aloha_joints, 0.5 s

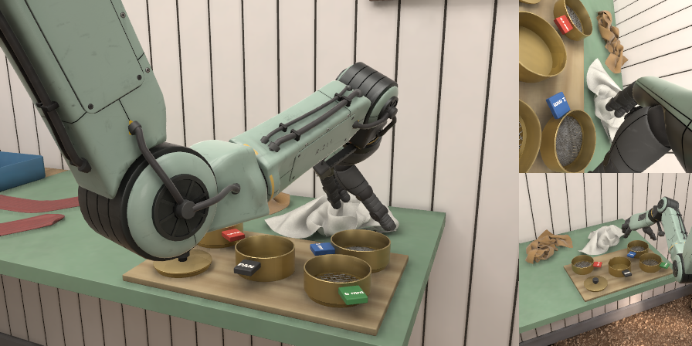R joints 21 16 91 28 -71 -81, 684 -154 115, 37 -30 -88, 65 76 1, 115, tips 19 -13 148, 27 125 149, 5 126 150, -16 126 145. Torso joints 748. Camera -139 -342 397, 88 40 -25, 41 -91 -2
[0.367, 0.279, 1.588, 0.483, -1.231, -1.418, 1.00, 0.019, -0.013, 0.148, 0.027, 0.125, 0.149, 0.005, 0.126, 0.150, -0.016, 0.126, 0.145, 0.748]

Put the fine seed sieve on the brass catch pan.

[0.356, 0.291, 1.517, 0.480, -1.174, -1.439, 1.00, 0.019, -0.013, 0.148, 0.027, 0.125, 0.149, 0.005, 0.126, 0.150, -0.016, 0.126, 0.145, 0.748]
